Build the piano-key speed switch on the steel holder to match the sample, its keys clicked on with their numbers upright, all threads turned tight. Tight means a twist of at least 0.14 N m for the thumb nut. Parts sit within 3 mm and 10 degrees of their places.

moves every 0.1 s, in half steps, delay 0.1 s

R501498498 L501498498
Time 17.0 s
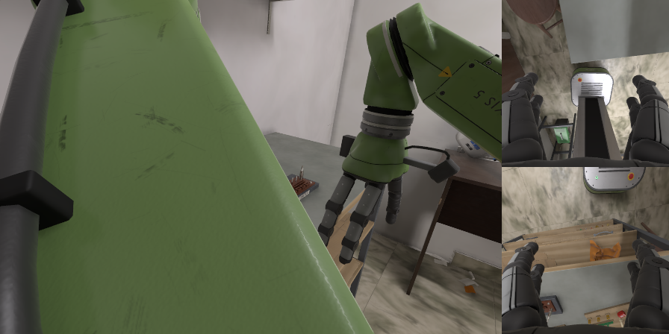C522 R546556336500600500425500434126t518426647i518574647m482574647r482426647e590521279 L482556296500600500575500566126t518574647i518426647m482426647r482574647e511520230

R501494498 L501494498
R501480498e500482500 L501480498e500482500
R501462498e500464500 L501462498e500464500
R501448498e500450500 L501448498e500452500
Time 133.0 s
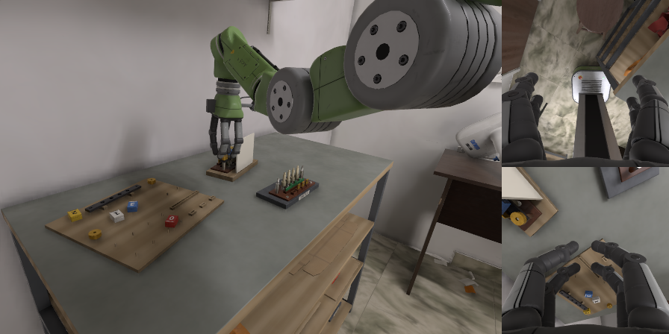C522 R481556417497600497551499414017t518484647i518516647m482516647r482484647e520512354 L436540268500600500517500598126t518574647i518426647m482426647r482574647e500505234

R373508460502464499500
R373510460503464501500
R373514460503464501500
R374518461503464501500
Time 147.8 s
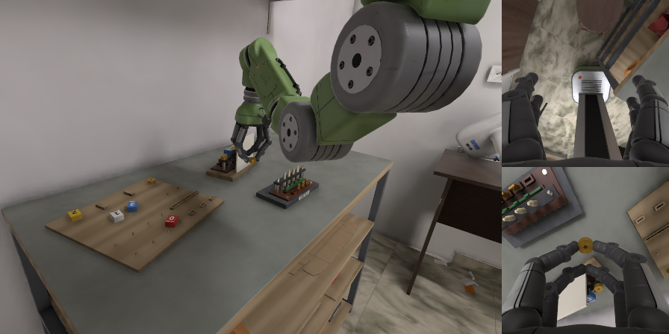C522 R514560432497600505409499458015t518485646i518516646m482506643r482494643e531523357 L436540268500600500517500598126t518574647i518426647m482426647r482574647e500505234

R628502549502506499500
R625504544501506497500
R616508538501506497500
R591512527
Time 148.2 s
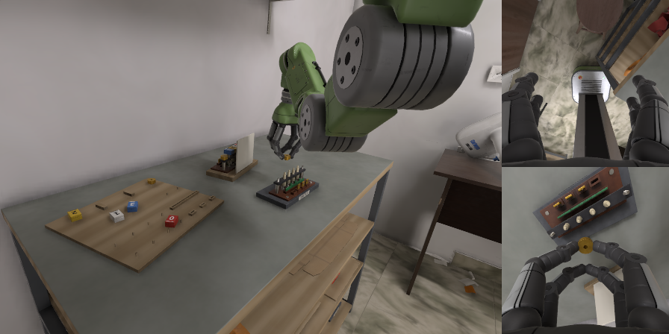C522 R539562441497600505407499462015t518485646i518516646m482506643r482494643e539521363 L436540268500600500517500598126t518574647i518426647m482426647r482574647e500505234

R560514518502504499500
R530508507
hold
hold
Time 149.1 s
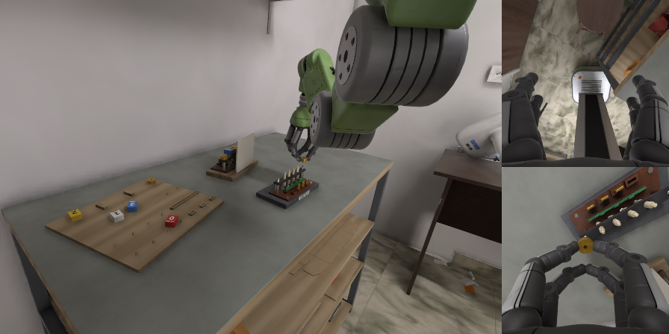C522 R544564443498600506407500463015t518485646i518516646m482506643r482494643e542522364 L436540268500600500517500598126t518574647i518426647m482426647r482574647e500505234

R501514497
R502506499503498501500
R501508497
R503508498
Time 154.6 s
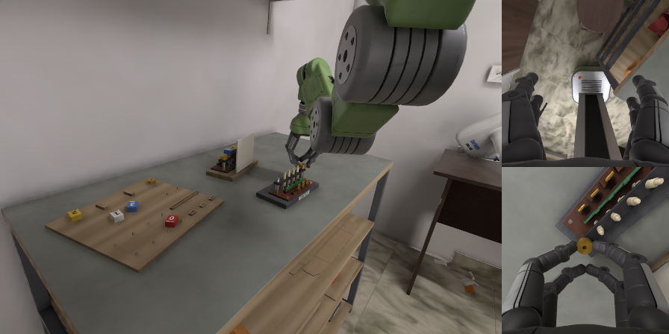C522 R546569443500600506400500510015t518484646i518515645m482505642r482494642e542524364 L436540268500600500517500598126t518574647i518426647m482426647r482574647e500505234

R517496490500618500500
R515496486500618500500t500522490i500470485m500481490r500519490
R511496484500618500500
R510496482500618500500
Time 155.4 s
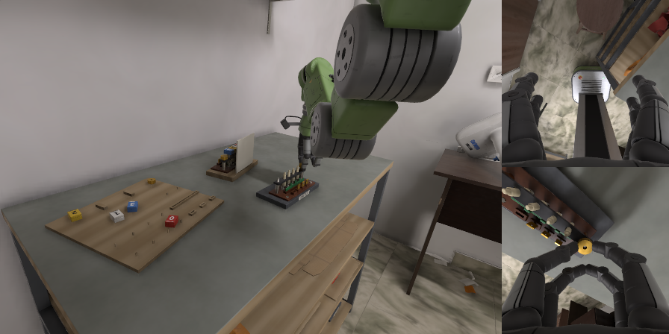C522 R550569438506600499519499598015t518485646i518515646m482505642r482495642e542526363 L436540268500600500517500598126t518574647i518426647m482426647r482574647e500505234

Rt500514494i500480492m500491496r500509496
Rt500513495i500482493m500492497r500508497
Rt500509497i500487495m500495498r500505498
R502498499500496500500t500503499i500495499m500498499r500502499
R502498499500486500500t500499500i500501500m500500499r500500499
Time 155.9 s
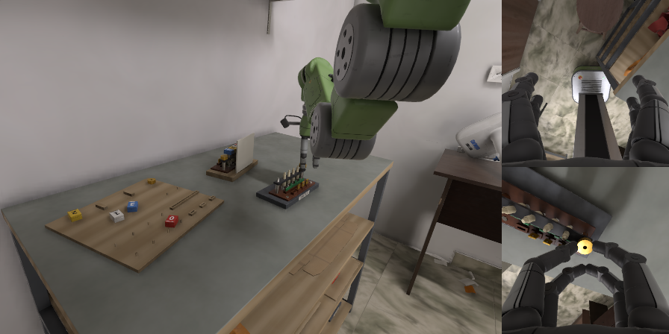C522 R550569438506600499521500598016t518484647i518516646m482506643r482494643e542525363 L436540268500600500517500598126t518574647i518426647m482426647r482574647e500505234

R500498504500448500500i500501500m500501500r500499500
R500498512500408500500t500499500i500501500m500502500r500498500
R498498513500386500500t500498500i500501500m500502500r500498500
R497498514500380500500t500498500i500502500m500503500r500497500
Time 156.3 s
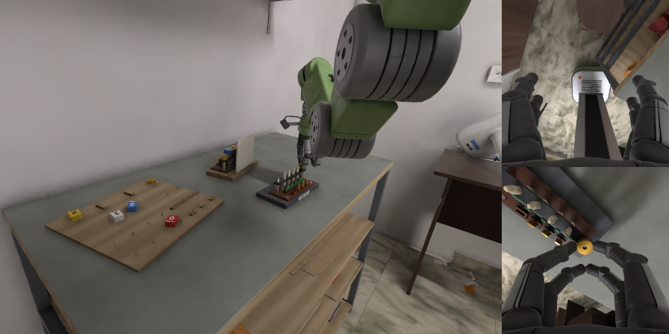C522 R550569440506600502476500597020t518482647i518518647m482508643r482492643e542525364 L436540268500600500517500598126t518574647i518426647m482426647r482574647e500505234

R491498512500380500500t500498499m500503500r500497500
R489498509500380500500t500500499m500506501r500495501
R487498506500382500500m500507502r500493502
R486498504500382500500t500500501m500508503r500493503
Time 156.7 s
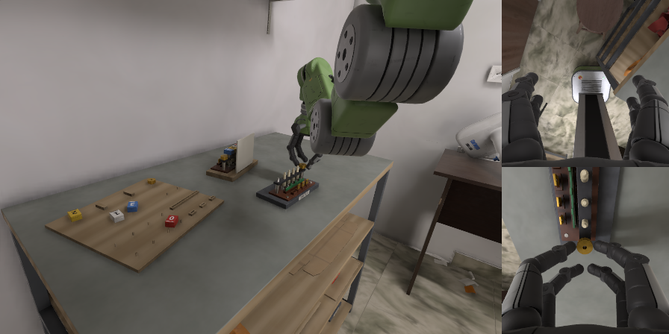C522 R547569443502600505407500536024t518480646i518520647m482513644r482487644e542524364 L436540268500600500517500598126t518574647i518426647m482426647r482574647e500505234

R484498500501382502500i500501500r500494503
R484498496501388502500m500504502r500496502
R491498496500428500500r500497501
R498498497500470500500m500502500
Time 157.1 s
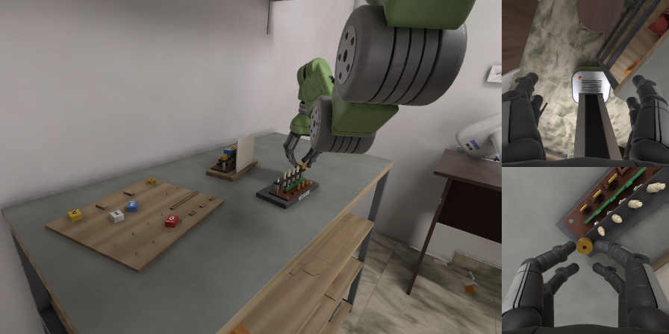C522 R544569443498600506405500468025t518480647i518520647m482519646r482481646e542522364 L436540268500600500517500598126t518574647i518426647m482426647r482574647e500505234

hold
Rm500501500
Rt500504500i500497500m500497500r500503500
R502498496502506499500t500505499i500495500m500496500r500505500
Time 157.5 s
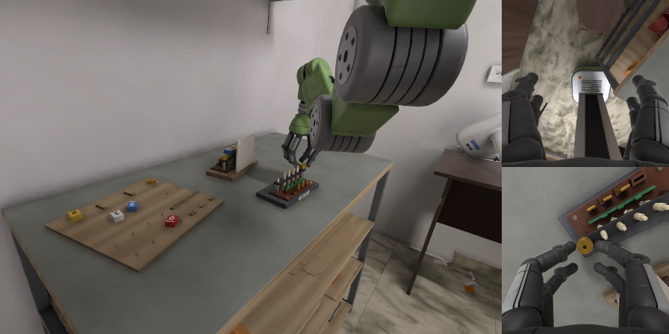C522 R544569443497600505407500462024t518481647i518520647m482520646r482480647e542522364 L436540268500600500517500598126t518574647i518426647m482426647r482574647e500505234

R502498496502508499500i500495500m500495500
R503498498500508500500t500504498i500495498m500496498r500505498
R503498498500516500500t500512495i500484493m500485494r500515493
R509498499500552500500t500520491i500474487m500476488r500525487
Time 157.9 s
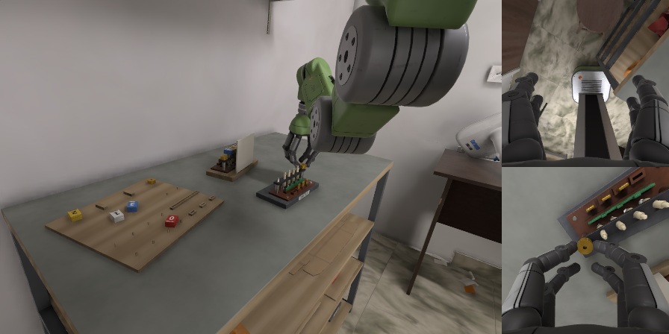C522 R545569443498600506405500469016t518484646i518516646m482513644r482488645e542523363 L436540268500600500517500598126t518574647i518426647m482426647r482574647e500505234

R515498498500592500500t500522490i500470485m500475487r500525487
R519496496501614502500t501522490m500481490
R517496494501618502500t501520491i500473487m500484492r500515493
R517496490500618500500t500517493i500475489m500487494r500512495
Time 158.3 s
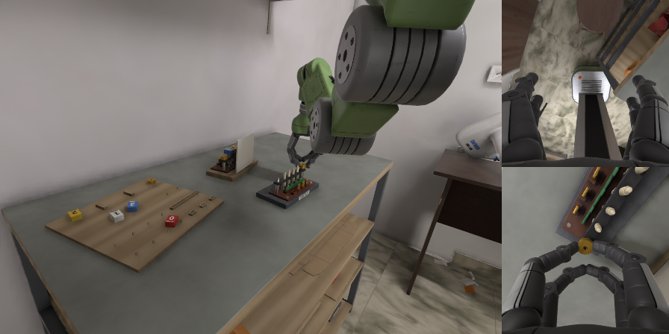C522 R548569443502600506408500540014t519485646i518516646m482506642r482495642e542524363 L436540268500600500517500598126t518574647i518426647m482426647r482574647e500505234

R515498486500618500500t500516494i500478491m500489496r500510496
R511498484500618500500t500513495i500481492m500492497r500508497
R509498483501618502500t500511496i500484494m500495498r500504498
R506498482501618502500t500508497i500488496m500499499r500501500
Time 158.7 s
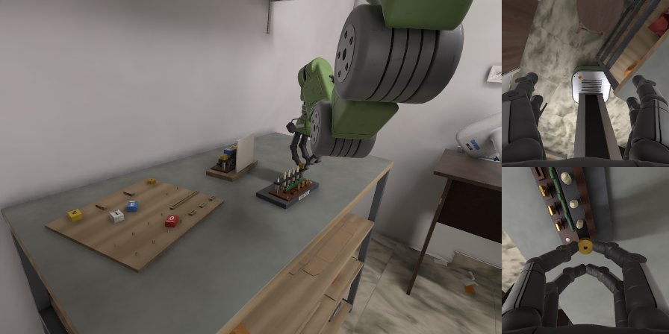C522 R550569440506600503459500591015t518485646i518516646m482506643r482495643e542525363 L436540268500600500517500598126t518574647i518426647m482426647r482574647e500505234

R503498482500610500500t500506498i500492497m500502501r500498501
R502498487498572501500t500505498i500494498m500504501r500496501
Rt500504499i500495499m500505502r500495502
R503498498500504500500t500503499i500496499m500505502r500495502
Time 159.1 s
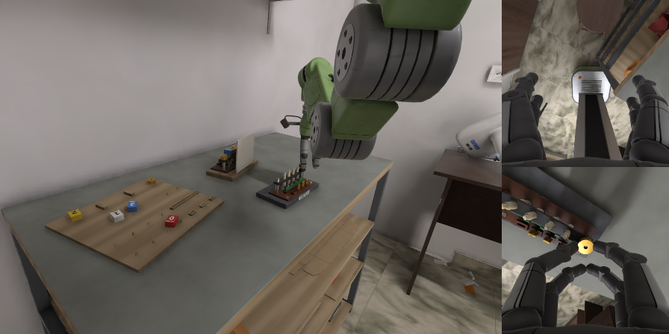C522 R550569437506600499521500598016t518485647i518517647m482510644r482491644e542525363 L436540268500600500517500598126t518574647i518426647m482426647r482574647e500505234

Rr500496501
Rt500502499i500497499r500498500
R502498499500496500500t500501500i500499500m500499500r500501500
R502498499500486500500t500499500i500501500m500499499r500502499
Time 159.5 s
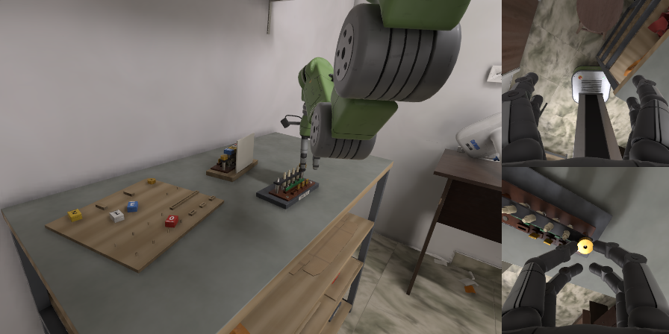C522 R550569437506600499521500598017t518484647i518517647m482513646r482488645e542525363 L436540268500600500517500598126t518574647i518426647m482426647r482574647e500505234

R501498506500448500500t500499500m500500499r500501500
R500500512500408500500t500498500i500502500m500501500r500499500
R497500514500384500500t500498500i500503500m500503500r500497500
R494498513500380500500t500497500i500504500m500504500r500496500
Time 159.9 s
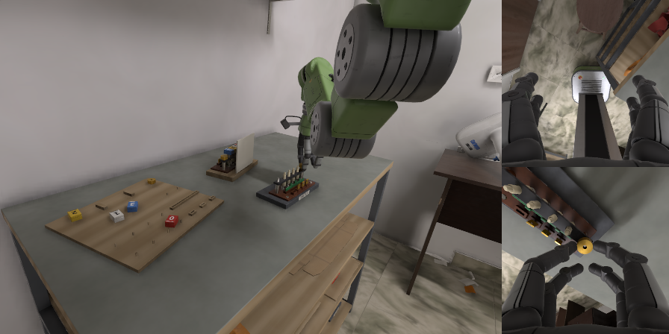C522 R550569440506600502466500594022t518481647i518519647m482513645r482488645e542525364 L436540268500600500517500598126t518574647i518426647m482426647r482574647e500505234

R493498511501380502500m500504500r500495500
R490498511501380502500i500500499m500504501r500495501
R487498506502382499500t500500499m500504501r500495501
R485498502502382499500m500503501r500496501
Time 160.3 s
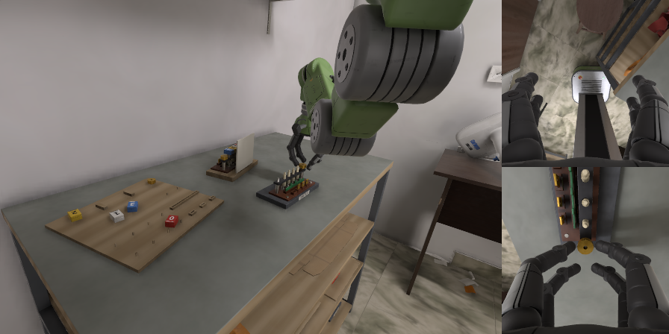C522 R547569443502600506407500536026t518479647i518521646m482518646r482483645e542524364 L436540268500600500517500598126t518574647i518426647m482426647r482574647e500505234

R485498498500380500500r500497501
R485496498500388500500m500502501
R491498496500428500500i500500501
R498498497500470500500
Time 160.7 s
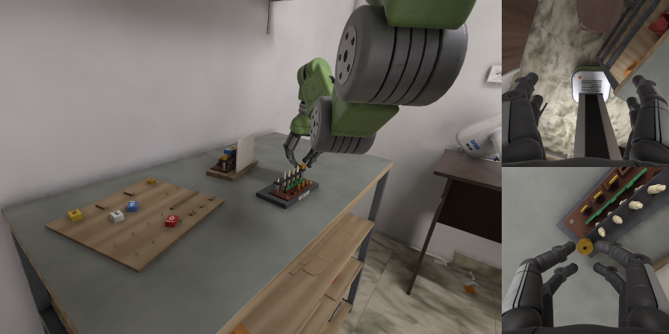C522 R544569443498600506406500465025t518480646i518521646m482520647r482480646e542523364 L436540268500600500517500598126t518574647i518426647m482426647r482574647e500505234

hold
hold
R502498499501506502500t500502500i500496500m500497500r500502500
R502498499501508502500t500505500i500494499m500495500r500504500
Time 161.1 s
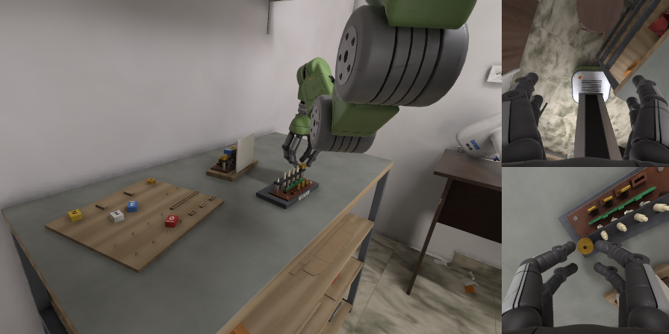C522 R544569443498600506407500463024t518480646i518520647m482520647r482480646e542523364 L436540268500600500517500598126t518574647i518426647m482426647r482574647e500505234

R502498499500510500500m500495500
R503498498500516500500t500501500m500497499r500502500
R509498499500552500500t500509496i500485494m500487494r500512495
R515500498500592500500t500517492i500473487m500476488r500523489
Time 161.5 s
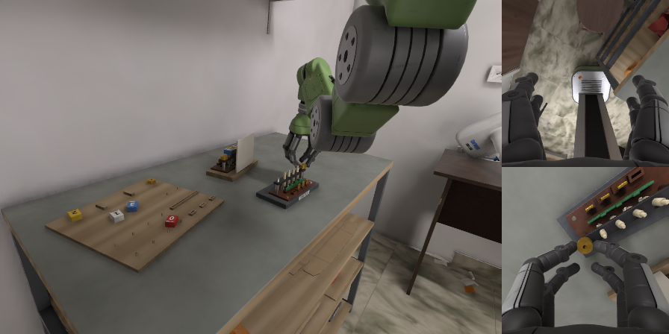C522 R545569443499600506402500480018t518482647i518517647m482513645r482485646e542523364 L436540268500600500517500598126t518574647i518426647m482426647r482574647e500505234

R519500496500614500500t500522489i500468483m500473485r500528485
R519498493500618500500i500470484m500482490r500519490
R517496490500618500500t501522490i500469484m500481490r500519490
R515496486500618500500
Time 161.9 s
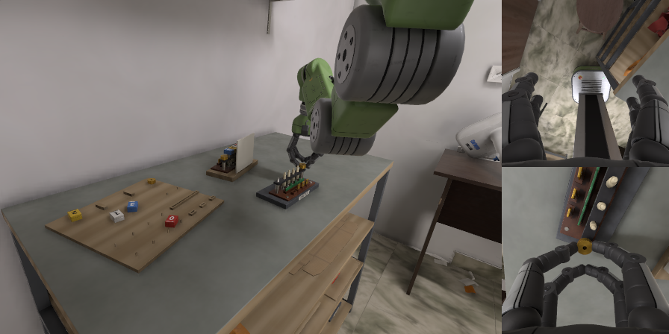C522 R548569442503600505413500549015t518484645i518515646m482505641r482494642e542524364 L436540268500600500517500598126t518574647i518426647m482426647r482574647e500505234

R514498485500618500500t501521490
R510498482500618500500t500520491m500482490
R505498481500618500500t500519491i500470485m500484491r500517491
R503498482500610500500t500518492i500472486m500485492r500516492
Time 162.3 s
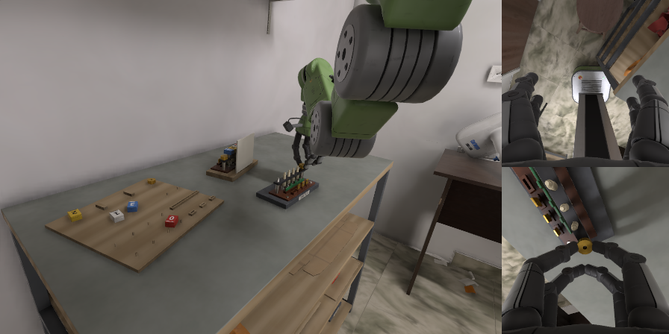C522 R550569439506600501479500598015t518485645i518515646m482504642r482494642e542525363 L436540268500600500517500598126t518574647i518426647m482426647r482574647e500505234

R502498487501570502500i500473487m500486492r500515492
R500498493500528500500t500517493m500486493r500515493
Ri500474488m500487493r500514493
hold
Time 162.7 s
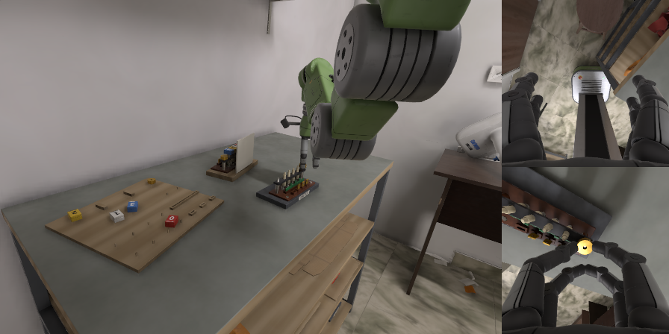C522 R550569438506600499521500598015t518484646i518515646m482504642r482494643e542525363 L436540268500600500517500598126t518574647i518426647m482426647r482574647e500505234

Rt501513495i500480492m500490495r500511495
R503498498501496502500t500504499i500493498m500497499r500504499
R502498499501486502500t500499500i500501500m500501500r500499500
R501498506500448500500t500499500m500501500r500499500
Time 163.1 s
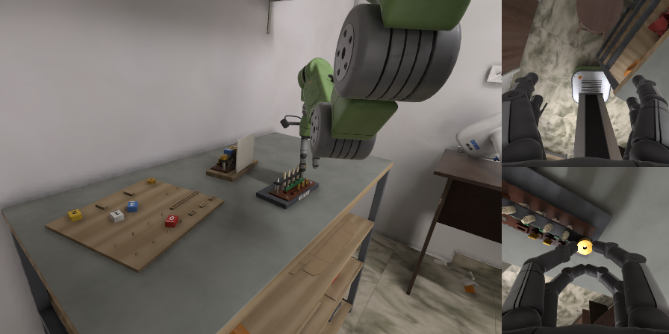C522 R550569438506600499519500598017t518484646i518516646m482505643r482493643e542525363 L436540268500600500517500598126t518574647i518426647m482426647r482574647e500505234

R502498511500406500500t500499499i500501499m500501499r500498499
R499498514500384500500t500498500i500501500m500502500r500498500
R495498515500380500500i500502500r500498500
R491498512502382499500t500499500
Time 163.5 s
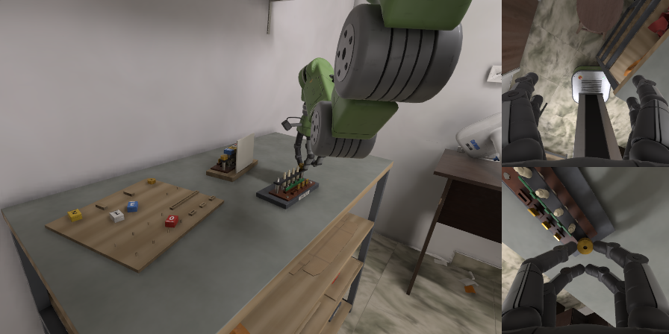C522 R550569441505600503456500590021t518481646i518518646m482507642r482491643e542524364 L436540268500600500517500598126t518574647i518426647m482426647r482574647e500505234

R489498509502382499500m500508502r500494502
R487498506500380500500m500509503r500492503
R485498502500380500500t500499500i500501500m500510503r500492503
R483498499500380500500m500507502r500494502
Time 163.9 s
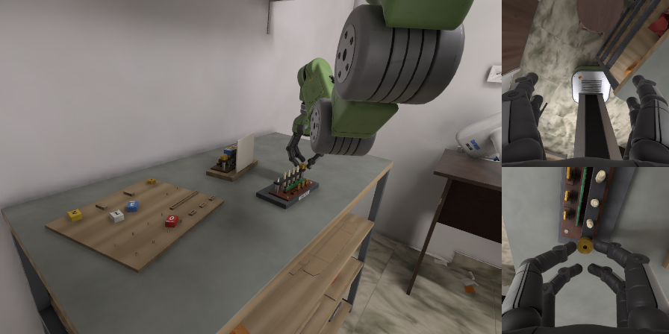C522 R547569443501600506401500515023t518481646i518520646m482516645r482484645e542523364 L436540268500600500517500598126t518574647i518426647m482426647r482574647e500505234

R484498496500390500500
R491498496500428500500m500503501
R498498497
Rr500499500
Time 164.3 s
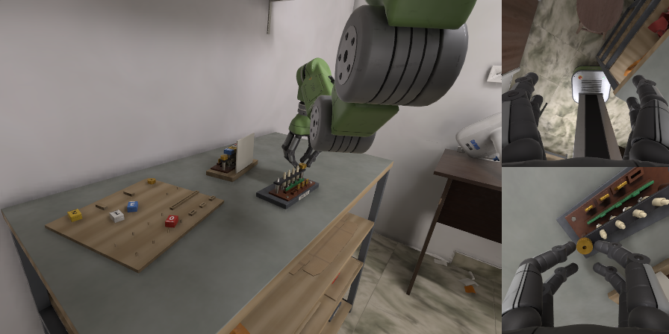C522 R544569443498600505407500463025t518480646i518520646m482520646r482481646e542522364 L436540268500600500517500598126t518574647i518426647m482426647r482574647e500505234

hold
Rt500501500i500498500m500498500r500502500
R503498498503504501500t500504500i500495500m500495500r500504500
R503498498503506501500
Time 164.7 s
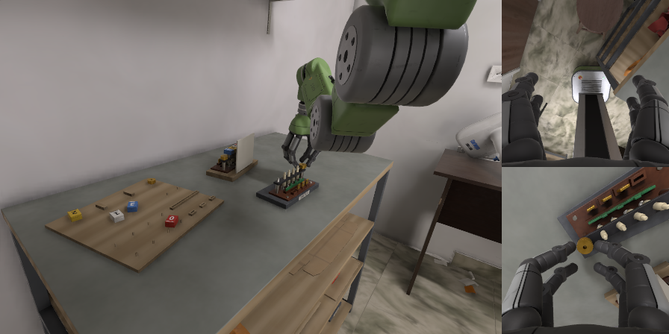C522 R544569443498600506407500464022t518481646i518519646m482519646r482482646e542523364 L436540268500600500517500598126t518574647i518426647m482426647r482574647e500505234

R503498498500508500500t500504500r500503500
R504498500500516500500t500503499i500493498m500494498r500506498
R509498499500552500500t500511495i500481491m500483492r500517492
R515498498500592500500t501519491i500471485m500473486r500527486
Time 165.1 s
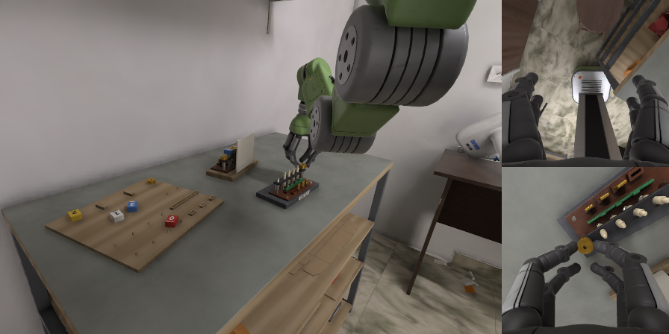C522 R545569443499600506402500481016t518484646i518516646m482510644r482489644e542523363 L436540268500600500517500598126t518574647i518426647m482426647r482574647e500505234

R519498496500612500500t501520490i500469483m500476486r500524486
R519496493501616502500t501521490i500469484m500480489r500520489
R517496490501618502500m500481490r500519490
R515496486500618500500
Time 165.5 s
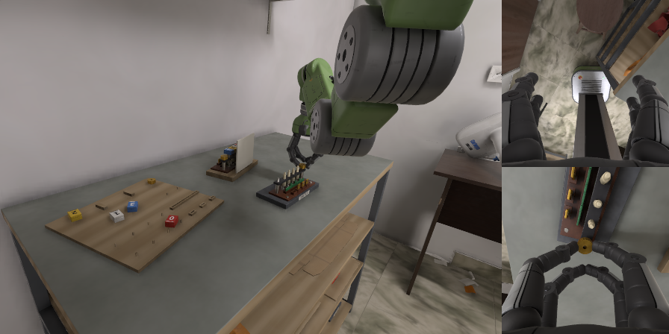C522 R549569442504600505425499567014t519485645i518515646m482505642r482495642e542524363 L436540268500600500517500598126t518574647i518426647m482426647r482574647e500505234

R511496484498618501500t500520491i500470485
R509498483499618503500t499519492i500471486m500483491r500518491
R505498481501618502500t499518492i500472486m500484491r500516491
R503496482500610500500t500517493i500474488m500485493r500515493
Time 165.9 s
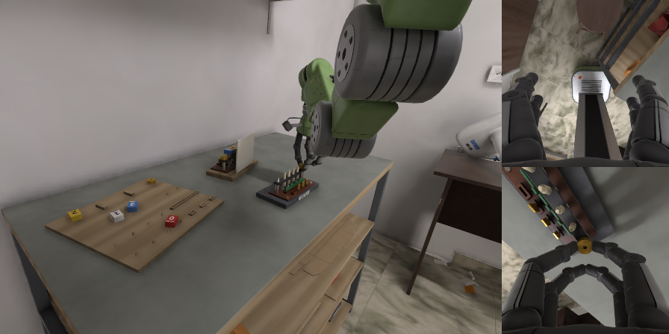C522 R550569439506600501489499599014t518485646i518515646m482505642r482495642e542525363 L436540268500600500517500598126t518574647i518426647m482426647r482574647e500505234

R502498487500572500500t500516493i500476489m500487493r500513493
Rt501514494i500478490m500489495r500511495
R502498496500504500500t500513495i500480492m500491496r500510496
Rt500512495i500482492m500492496r500508496
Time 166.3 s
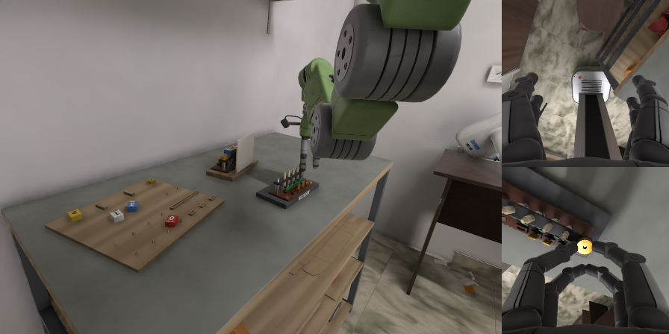C522 R550569438506600499521499598015t518484646i518515646m482505643r482494643e542526363 L436540268500600500517500598126t518574647i518426647m482426647r482574647e500505234

Rt500509497i500486495m500494498r500506498
R502498499500496500500t500503499i500495498m500498499r500502499
R502498499500486500500t500499500i500500499m500500499r500500499
R501498506500448500500t500499500i500501500m500501500r500499500
R500498512500408500500t500498500i500501500m500501500r500498500
